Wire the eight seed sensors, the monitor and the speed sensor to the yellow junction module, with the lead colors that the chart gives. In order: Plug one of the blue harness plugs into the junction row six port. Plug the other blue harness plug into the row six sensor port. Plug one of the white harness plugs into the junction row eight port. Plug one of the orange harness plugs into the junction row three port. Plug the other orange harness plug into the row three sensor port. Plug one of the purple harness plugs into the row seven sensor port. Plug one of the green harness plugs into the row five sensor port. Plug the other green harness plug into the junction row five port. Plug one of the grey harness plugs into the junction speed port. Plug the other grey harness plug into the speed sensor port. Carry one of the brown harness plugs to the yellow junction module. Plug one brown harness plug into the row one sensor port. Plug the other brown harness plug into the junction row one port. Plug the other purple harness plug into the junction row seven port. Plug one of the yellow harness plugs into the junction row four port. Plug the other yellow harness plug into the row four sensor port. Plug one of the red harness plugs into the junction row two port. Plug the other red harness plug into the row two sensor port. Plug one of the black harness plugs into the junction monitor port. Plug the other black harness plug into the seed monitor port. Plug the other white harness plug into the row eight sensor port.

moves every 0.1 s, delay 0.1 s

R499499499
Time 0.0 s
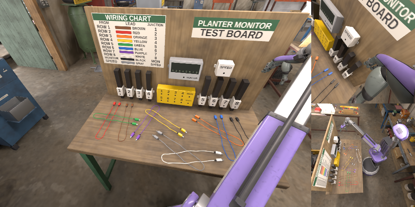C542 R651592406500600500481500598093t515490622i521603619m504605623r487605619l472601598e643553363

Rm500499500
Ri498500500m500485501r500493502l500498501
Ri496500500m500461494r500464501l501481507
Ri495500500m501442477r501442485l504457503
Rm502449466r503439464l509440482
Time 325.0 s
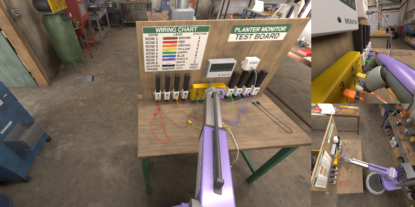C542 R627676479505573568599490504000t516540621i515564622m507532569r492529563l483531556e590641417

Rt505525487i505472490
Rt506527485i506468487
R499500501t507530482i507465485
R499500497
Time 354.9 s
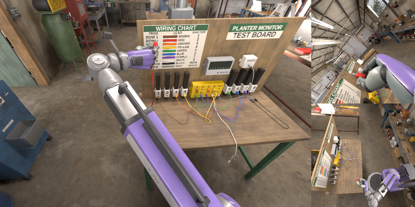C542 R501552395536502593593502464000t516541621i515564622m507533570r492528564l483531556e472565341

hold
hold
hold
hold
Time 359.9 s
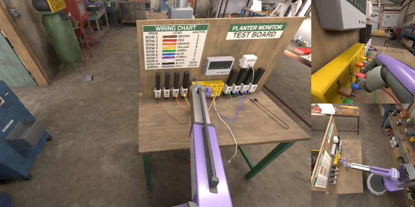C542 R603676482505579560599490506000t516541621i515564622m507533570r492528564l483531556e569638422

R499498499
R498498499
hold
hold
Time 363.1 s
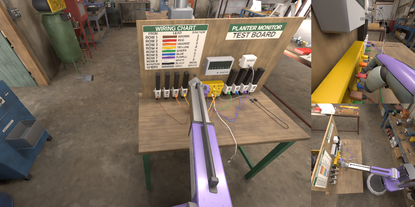C542 R602676488503580559600502493000t512542621i515565623m507533570r492528564l483531556e568635433

R499500506500500506500
R498501505
hold
hold
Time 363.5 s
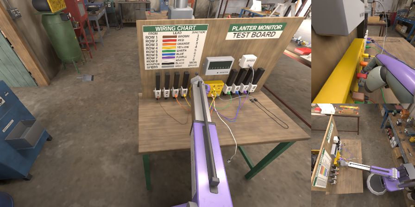C542 R602675489497580559599510492000t512542621i515565623m507533570r492528564l483531556e571633434

hold
Rt511530483
hold
hold
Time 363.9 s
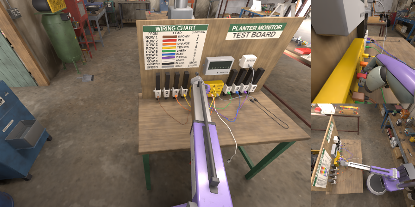C542 R602675489497580559599510492000t512542621i515565623m507533570r492528564l483531556e571633434

hold
hold
hold
Rt512530483i507464485
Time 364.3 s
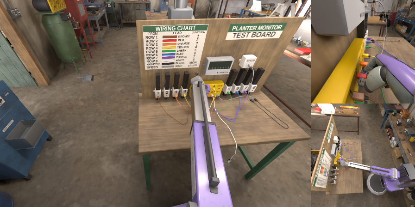C542 R602675489497580559599510492000t512542621i515565623m507533570r492528564l483531556e571633434

hold
hold
hold
hold
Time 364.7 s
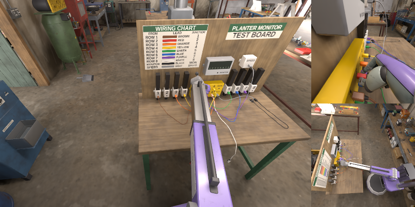C542 R602676489497580559599510492000t513542621i515565623m507533570r492528564l483531556e571633434

hold
hold
Rt513530483
R498501504t509520490i504475492
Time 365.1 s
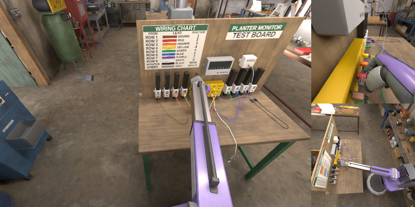C542 R602676489497580559599510492000t513542621i515565623m507533570r492528564l483531556e571633434

R499501501t502505498i501494499r500500499
R500500500t500499500i500501500r500499500
R500500500r499500500
Rt500499500r500501500
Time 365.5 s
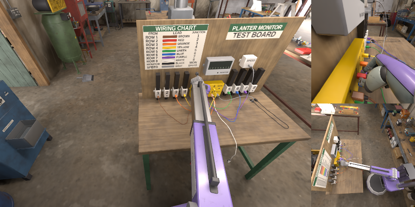C542 R602675488497580559599510493000t513541621i515567623m507533570r492528564l483531556e571633433

R500500499t500499500i500499500r500501500
R500495495t500496500i500502500
R501480484t501488500i500508500m500500505r500500503l500500502
R502465472t502486501i500510500m500501505l500500505
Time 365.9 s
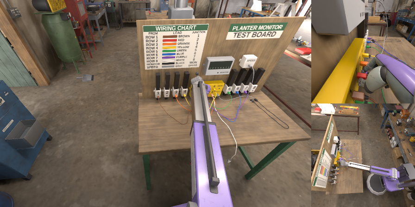C542 R602675488496580559599510493000t513539621i515569623m507533570r492529565l483531556e571632432

R503460465i500506500m500502511r499502509l500500510
R503465469i500501500m500501506l500499508
R502480482i500498499m500500507r500501506l500501507
R501493494i500497500m499501506r500501503l500501506
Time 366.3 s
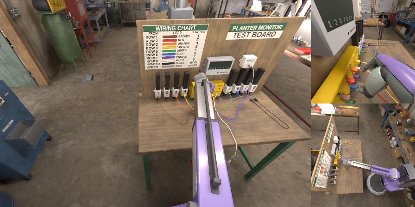C542 R603661476496580560599510493015t514526622i515576623m507534579r491530573l483531565e572620420

Ri500497500r500501503l500502504
Ri500497500
Ri500497500m500501502l500501502 B498500500
Rm500502502 B491500500
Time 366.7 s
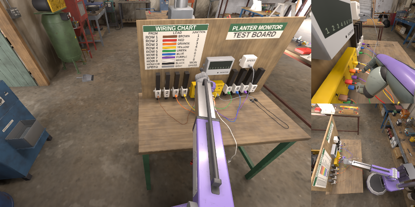C542 R603660474496580559599510493014t514525622i515572623m506535585r491531578l482532570e572619419

B478499500
Rm500501501 B464499500
B453498500
B444498500
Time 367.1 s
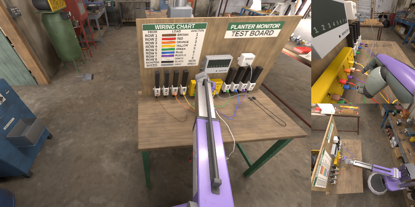C542 R603660474496580559599510493014t514525622i515571623m506536587r491532579l482532570e572618417

B439498500
B438498499
B441498499
B446498500
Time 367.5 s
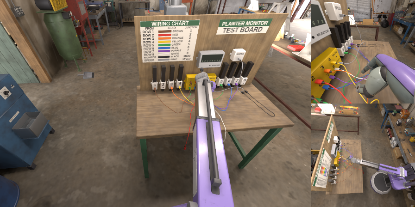C542 R603659474496580560599510493014t514525622i515571623m506536587r491532579l482532570e572619419

B455498500
B466499500
B480500500
hold
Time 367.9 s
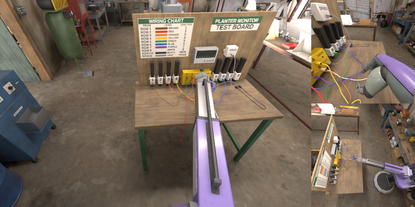C542 R603659475496580560599510493014t514525622i515571623m506536587r491532579l482532570e571619420

hold
hold
hold
hold
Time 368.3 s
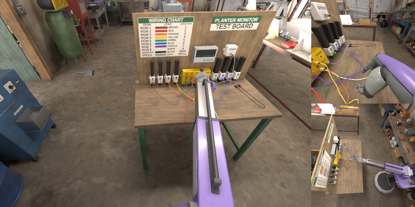C542 R603660474496580559599510493014t514525622i515571623m506536587r491532579l482532570e572619419

R493500492498496500500
R484502483494492499500
R472505470490487498500
R462507461486482497500
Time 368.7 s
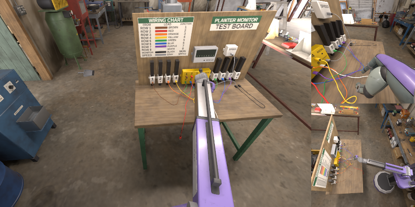C542 R600660471494583556600509498014t514525622i515571623m506536587r491532579l482532570e570618416

R458508456485479496500
R456508455485478495500
R455509455485479494500
R456509456485479493500
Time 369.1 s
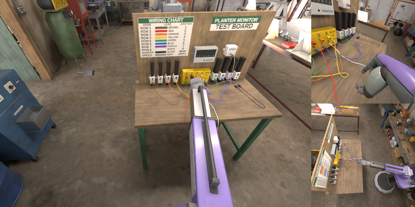C542 R582664454486592536597505524014t514525622i515571623m506536587r491532579l482532570e560618401

R455510456485479492500
R455512456485478491500
R458520456484477489500
R462528457483475487500
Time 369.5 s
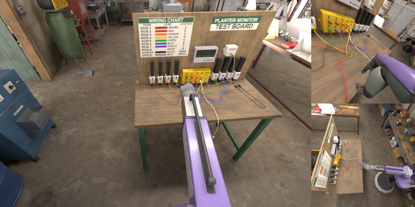C542 R564669435491599512586502551014t514525622i515571623m506536587r491532579l482532570e546620386

R466536458483474485500
R469539460484473484500
R470542461485472482500
R472544463487472480500
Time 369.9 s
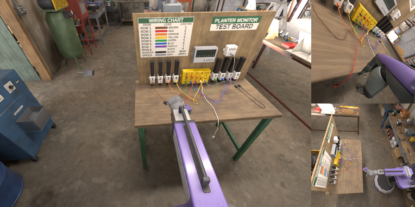C542 R548685415516598487558501582014t514525622i515571623m506536587r491532579l482532570e528634370

R478548473489473478500
R485552486491474476500
R492557499493474474500
R498559507495475474500
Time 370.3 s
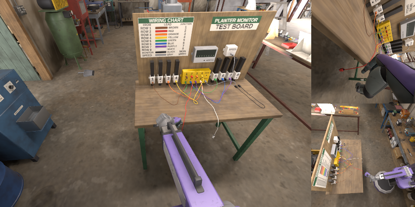C542 R541706406554583487522501597014t514525622i515571623m506536587r491532579l482532570e516657361

R501561512498478477500
R501560514500481481500
R500545512500488488500
R500526508
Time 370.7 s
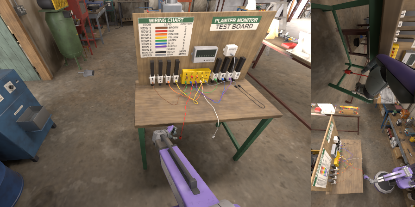C542 R542730412579561504493502600014t514525622i515571623m506536587r491532579l482532570e513684362

R500511504
R501503501
hold
hold
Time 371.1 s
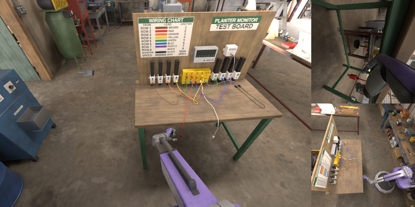C542 R542735413580560506491503600014t514525622i515571623m506536587r491532579l482532570e513687363

hold
hold
R501500500
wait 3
R502510501500506500500
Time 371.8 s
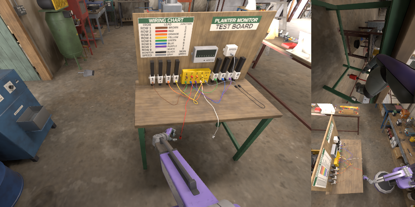C542 R542735413580560506491502600014t514525622i515571623m506536587r491532579l482532570e513687363

R504520503499512499500
R504523507499515499500
R504519509499515500500
R503514509499512500500
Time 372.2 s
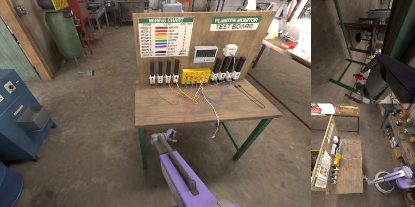C542 R544743415580560490510503599014t514525622i515571623m506536587r491532579l482532570e509695372

R502509508499509500500
R501504504500505500500
R501500501500502500500
hold
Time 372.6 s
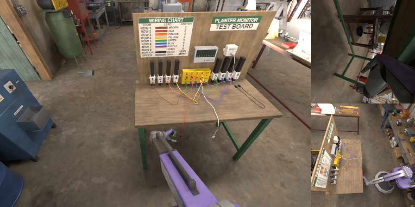C542 R544746417578560483519504598014t514525622i515571623m506536587r491532579l482532570e508698378

hold
R509500504501504500500
R517500508502507499500
R522499508502507499500
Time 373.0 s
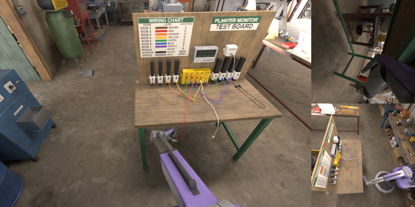C542 R546746418578559480523503597014t514525622i515571623m506536587r491532579l482532570e509698379

R521498504501505499500
R517497501
R512497499
hold
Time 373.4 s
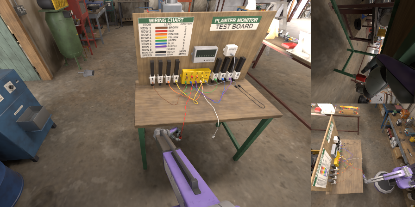C542 R554745420577559476529502596014t514525622i515571623m506536587r491532579l482532570e514699384

hold
Rt501502500i500495500
Rt500505500i500492499
hold
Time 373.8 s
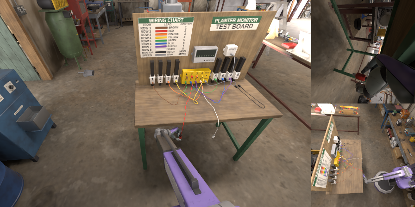C542 R555745419577559476528502596010t515527622i515567623m506536587r491532579l482532570e515698383

Rt500505500
Rt500504500
Rt500504500
Rt500504500
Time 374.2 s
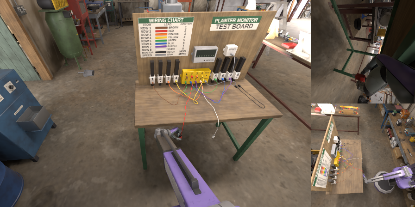C542 R555745419577559476528502596003t515532622i516563622m506536587r491532579l482532570e515698383

Rt500505500
hold
Rt500500499i499504501
Rt502512495i502490498m500499498r500499497l500500499
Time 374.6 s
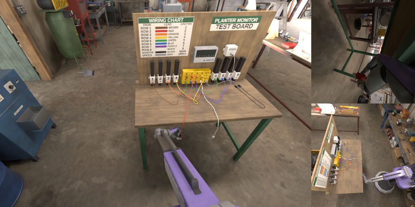C542 R555745419577559476528502596000t515535622i515564622m506536587r491532579l482532570e515698383

Rt503525487i504475492m500498496r500499496l501499496
Rt505533481i507465485m500498496
Rm500498496r500499496l502499496
Rt505531483m500498496r500499496l502500496
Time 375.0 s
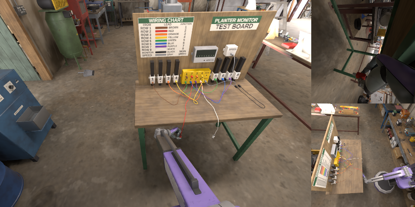C542 R555745419577559476528502596000t515539620i516562622m506534583r492531575l483531566e515698383

Rm500498496r500499496l501500496
Rm501499496r500499496l501499496
Rt505532482i506468486m501499496r500499496l500499496
Rm500499496r500499496l500500496
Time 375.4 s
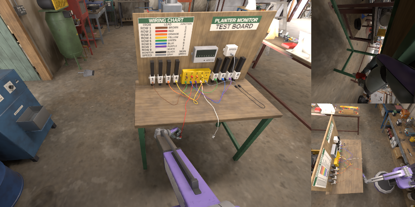C542 R555745419577559476528502596000t515538621i516562622m507533579r492529571l484531561e515698383

Rm500499496r500499496
Rm500499496r500499496l500500498
Rm500499496r500500496
hold
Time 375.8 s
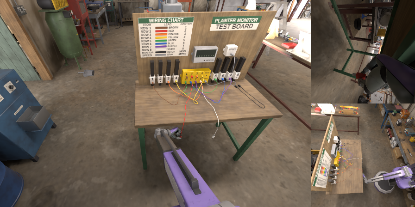C542 R555745419577559476528502596000t514538621i516562622m507532575r492528567l483531557e515698383

R501499499m500500497r500500497
R499497493500499501500
R495493485500498502500
R489481471501498505500t507531482m500501498r500501498
R485469462503500509500
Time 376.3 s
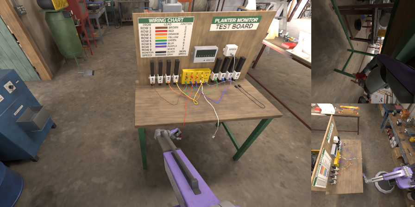C542 R554744417577560477527502596000t514538621i516562622m507532571r492528565l483531557e515697380

R486454468505504515500
R488444481506509519500
R489438489507512522500
R490437492508514523500
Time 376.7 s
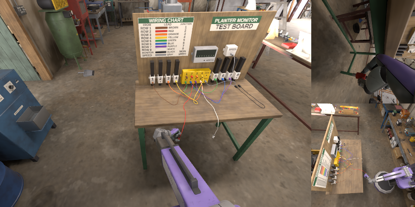C542 R547727405563575479531501595000t515538621i516562622m507533570r492529564l483531557e515675367

R490437496510516524500
R490438500512517524500
R490443508514520523500
R491449516516522522500
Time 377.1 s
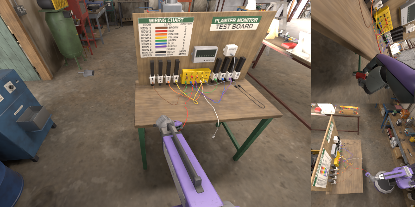C542 R541702403530594481550502587000t515538621i516562622m507533570r492529564l483531557e520647363

R490453521518524522500
R490456523519524520500
R489460524520524517500
R487463525521525515500
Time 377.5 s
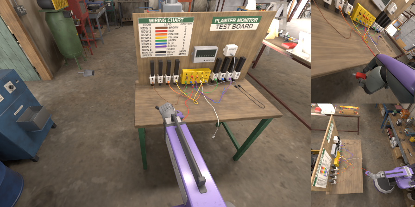C542 R535683411497600501575502566000t515538621i516562622m507533570r492529564l483531557e523630365

R484467528521526513500
R481472530521527510500
R480476533521528507500
R479479532520527505500t508532481
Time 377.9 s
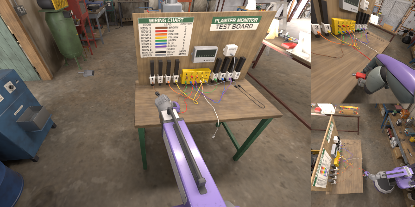C542 R527667426486591539596502529000t515538621i516562622m507533570r492529564l483531557e513622372

R487487520513518502500
R495495507
hold
hold
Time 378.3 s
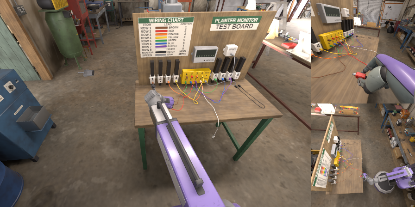C542 R523663434494584554600502509000t516538621i516562622m507533570r492529564l483531557e506622377

hold
hold
R502499499
hold
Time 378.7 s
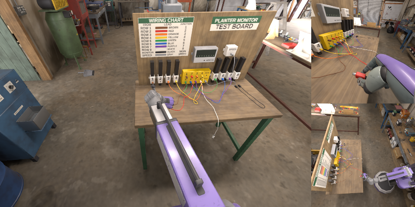C542 R523663434494584554600502509000t516538621i516562622m507533570r492529564l483531557e506622377

hold
hold
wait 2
B501500500
Rt506531482 B508499500
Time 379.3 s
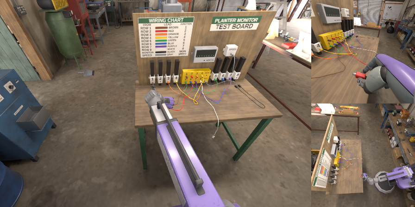C542 R523663434494584554600502509000t516538621i516562622m507533570r492529564l483531557e506622377

B518498500
B529497500
B538497500
B546496501
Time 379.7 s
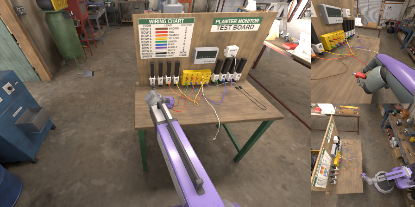C542 R523662434494584554600502509000t517538621i516562622m507533570r492529564l483531557e506622378

B553495501
R501501501 B557494500
B559494500
B559495501
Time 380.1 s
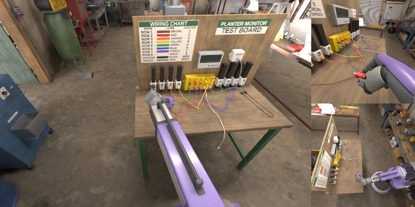C542 R523663434494584554600502509000t517538621i516562622m507533570r492529564l483531557e506622377

B559495501
B555495500
B548495500
Rt504531482 B540496500
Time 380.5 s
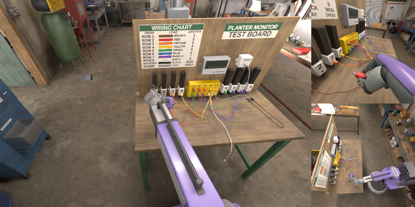C542 R523663433494584554600502509000t517538621i516562622m507533570r492529564l483531557e506622378

B532497501
B522498500
B511499500
hold
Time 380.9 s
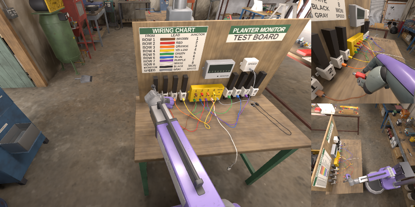C542 R523663433494584554600502509000t517538621i516562622m507533570r492529564l483531557e507622376

hold
hold
hold
hold
